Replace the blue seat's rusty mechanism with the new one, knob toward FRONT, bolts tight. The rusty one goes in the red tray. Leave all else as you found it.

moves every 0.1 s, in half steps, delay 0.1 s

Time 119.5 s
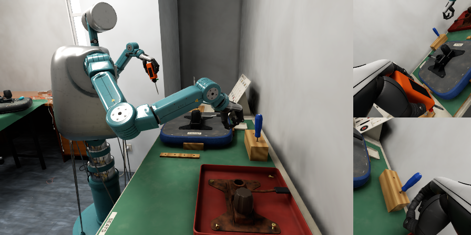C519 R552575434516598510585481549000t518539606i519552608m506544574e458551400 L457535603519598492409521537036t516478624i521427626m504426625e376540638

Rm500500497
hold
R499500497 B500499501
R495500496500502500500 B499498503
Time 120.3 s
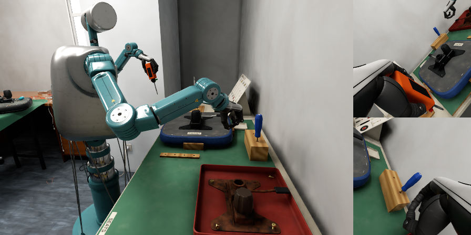C519 R552575433516598510585481549000t518539606i519551608m506544571e458552398 L455535603520598493408521534036t516478624i521427626m504426625e373540635

R480498480500508500500 B498491516
R479500478500508500500 B497490518
R477502477500508500500 B497489519
R474500475500508500500 B497488521
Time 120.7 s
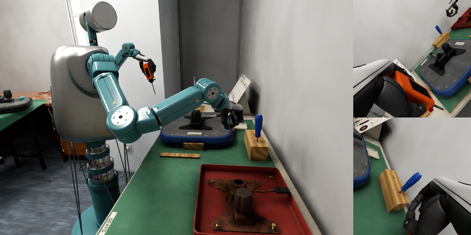C519 R552575433516598510585481548000t518539606i519551608m506544570e459553396 L450535602520598494407521529036t516478624i521427626m504426625e367540630

R474500475500508500500 B497488522
R472500475500508500500 B497487522
R471500472499510502500 B496487523
R474500471499510502500 B496487523
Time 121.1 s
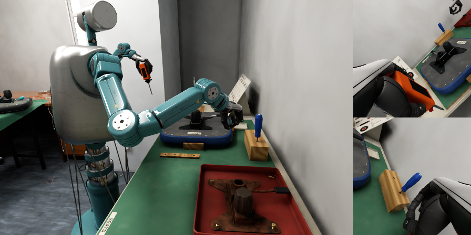C519 R552575433516598510585481549000t518539606i519551608m506544570e461556394 L445535600520598495405521523036t516478624i521427626m504426625e359540622

R473500473500510500500 B497487523
R474500475500510500500 B497487522
R476502476500508500500 B497488521
R476500476500508500500 B497488520
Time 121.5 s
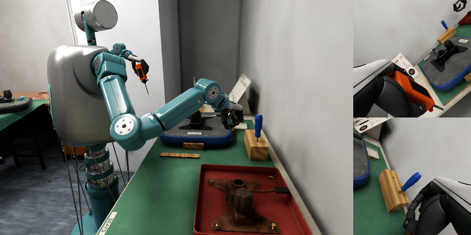C519 R552575433516598510585481549000t518539606i519551608m506544570e462558392 L438535598521598497404521516036t516478624i521427626m504426625e352540615

R477500479500508500500 B497489519
R480500480499508502500 B497490517
R481500483500506500500 B498492515
R482500486500504500500 B498493513
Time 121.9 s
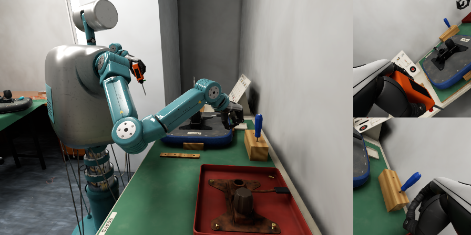C519 R552575433516598510585481549000t518539606i519551608m506544570e464560391 L435535596521598497403521511036t516478624i521427626m504426625e347540608

R488500488500504500500 B498494511
R491500490 B499496508
R494500493500502500500 B499497505
hold
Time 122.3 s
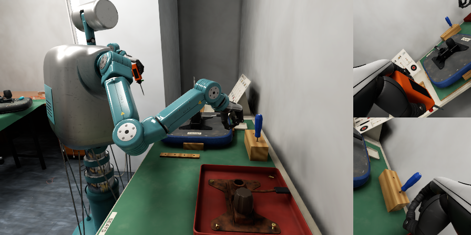C519 R552575433516598510585481549000t518539606i519551608m506544570e464561391 L432535596521598498403521509036t516478624i521427626m504426625e345540605

hold
hold
R500500500
hold
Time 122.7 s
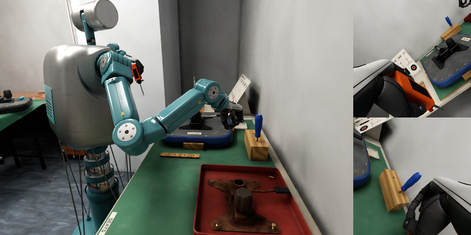C519 R552575433516598510585481549000t518539606i519551608m506544570e464561391 L432535596521598498403521509036t516478624i521427626m504426625e345540605

hold
Rt501502499i500500501
Rt515508501i498510508m500497507
Rt534522497i497546512m498514541
Rt542536487i501576498m496562554
Rt530545475i507574482m496606523
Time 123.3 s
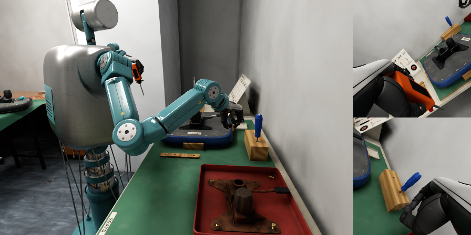C519 R552575433516598510585481549000t543552607i516581621m505546599e464561391 L432535596521598498403521509036t516478624i521427626m504426625e345540605

Rt507545468i508541482m500588494
Rt494530478i507514490
Rt491515489i504504495m502512490
Rt495500501i498489510m500494505
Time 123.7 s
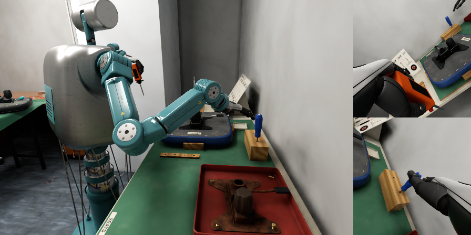C519 R552575433516598510585481549026t561601575i525638603m504646609e464561391 L432535596521598498403521509036t516478624i521427626m504426625e345540605

Rt495483511i491458524m499447518
Rt487468514i491426524m501407495
Rt475457506i496427511m502414462
Rt470459495i500454500m502454455
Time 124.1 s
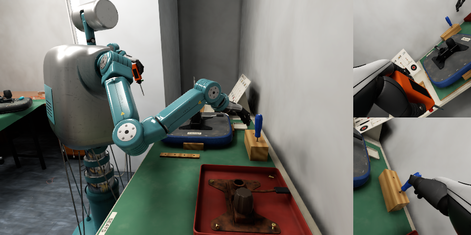C519 R552575433516598510585481549000t548580588i516583628m505570617e464561391 L432535596521598498403521509036t516478624i521427626m504426625e345540605

Rt478472493
Rt489487497i500496499
Rt496496499i500496499m500499494
R504504495501502498500t498498499i500496499m500500495
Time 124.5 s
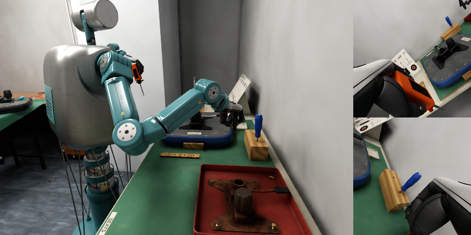C519 R552575433516598510585481549000t523546582i517552626m506544578e464561391 L432535596521598498403521509036t516478624i521427626m504426625e345540605

R517514486502504495500m500500496
R534526473504506491500
R549538463506510487500t499499499
R560546454507514484500i500499500
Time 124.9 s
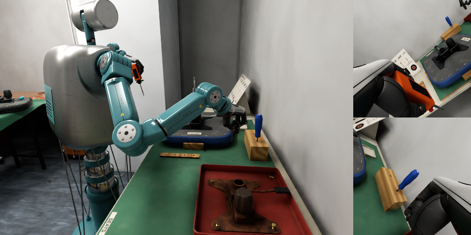C519 R558578429521597512586476545000t521544581i517549625m506544574e463564393 L432535596521598498403521509036t516478624i521427626m504426625e345540605

R565552448508516482500
R567556447506516481500
R567558451505514483500
R563558462505510485500
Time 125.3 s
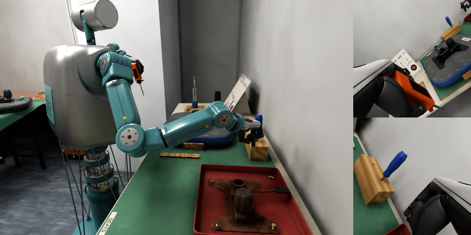C519 R572589419534593514586463534000t521544580i517547624m506544574e466567398 L432535596521598498403521509036t516478624i521427626m504426625e345540605

R551554474502506490500
R540546485
R530536491
R521526496
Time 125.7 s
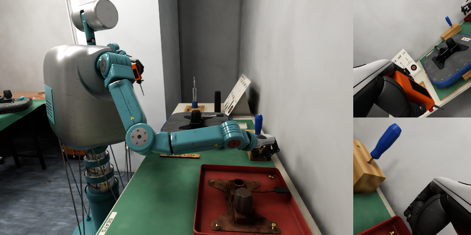C519 R582600414539591514585458531000t521544580i517547624m506544574e473567402 L432535596521598498403521509036t516478624i521427626m504426625e345540605

R510514498500502500500
hold
hold
R500512500507498503500
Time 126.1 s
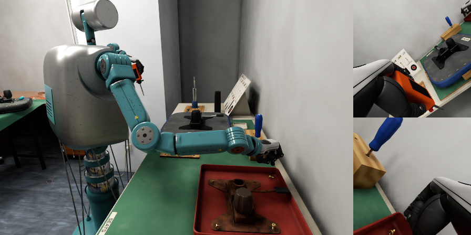C519 R584603414540591514586458530000t521544580i517547624m506544574e474567403 L432535596521598498403521509036t516478624i521427626m504426625e345540605

R503526499512496507500
R503534499510496507500
R500536500
R498534499502500501500
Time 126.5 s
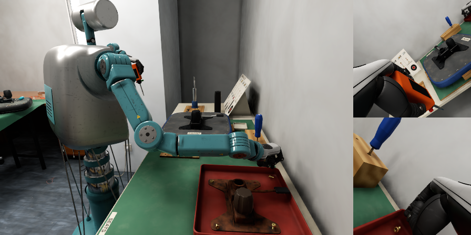C519 R584608414536591521587459529000t521544580i517547624m506544574e477567405 L432535596521598498403521509036t516478624i521427626m504426625e345540605

R500528500
R500522500
R500518500
hold
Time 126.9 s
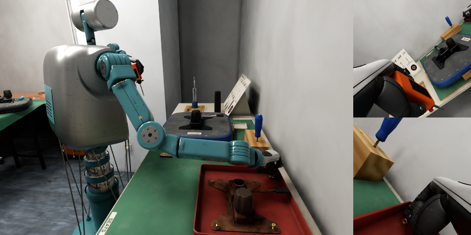C519 R584614414536591521587459529000t521544580i517547624m506544574e478568407 L432535596521598498403521509036t516478624i521427626m504426625e345540605

hold
hold
hold
R500502500
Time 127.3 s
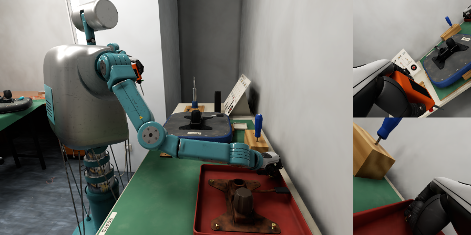C519 R584614414536591521587459529000t521544580i517547624m506544574e478568407 L432535596521598498403521509036t516478624i521427626m504426625e345540605

hold
hold
hold
hold
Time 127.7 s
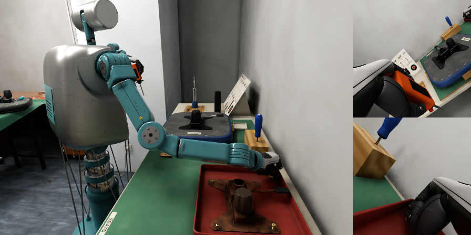C519 R584615414536591521587459529000t521544580i517547624m506544574e478568407 L432535596521598498403521509036t516478624i521427626m504426625e345540605

R500502500
Lt502470490m499508497
hold
hold
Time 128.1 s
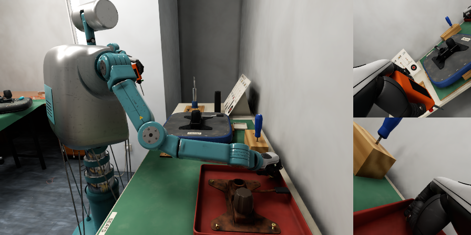C519 R584615414536591521587459529000t521544580i517547624m506544574e478569408 L432535596521598498403521509036t515478624i521427626m504426625e345540605

R503500499499500502500
R505500498
R507500499
R505500498
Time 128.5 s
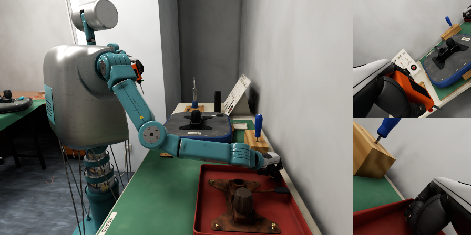C519 R585615414535591521587460529000t521544580i517547624m506544574e480568408 L432535596521598498403521509036t515478624i521427626m503426625e345540605

R502500495
R501500492
R500500491
R500500491
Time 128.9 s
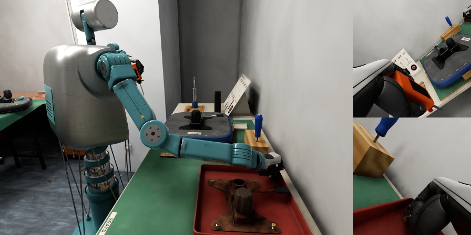C519 R585615413535591521587460529000t521544580i517547624m506544574e480567408 L432535596521598498403521509036t515478624i521427626m503426625e345540605

R495500491
R493498490
R491500492
R489500491
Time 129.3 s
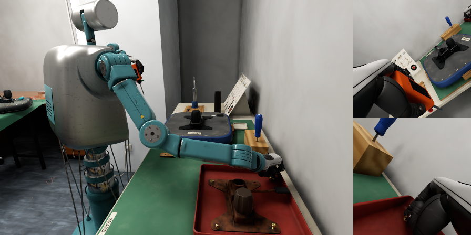C519 R584615411535591521587460529000t521544580i517547624m506544574e479567407 L432535596521598498403521509036t515478624i521427626m503426625e345540605

R487500490
R488500488
R488502488
R489500491
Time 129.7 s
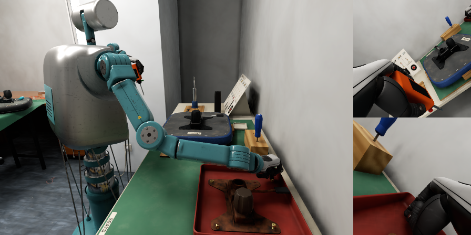C519 R582615409535591520587460529000t521544580i517547624m506544574e477568405 L432535596521598498403521509036t515478624i521427626m503426625e345540605

R489500491
R489500491
R491500492
R492500492
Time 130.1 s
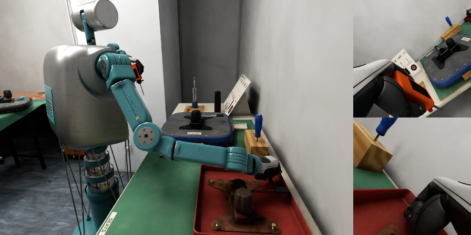C519 R579615406535591521587460529000t521544580i517547624m506544574e475568404 L432535596521598498403521509036t515478624i521427626m503426625e345540605

R493500495
hold
R500498500
R504494502
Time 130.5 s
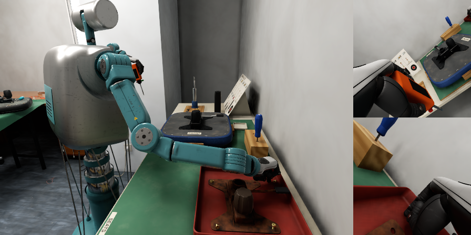C519 R579615406535591521587460529000t521544580i517547624m506544574e474568404 L432535596521598498403521509036t515478624i521427626m503426625e345540605

R505486502
R504476502
R501470503
R497466501
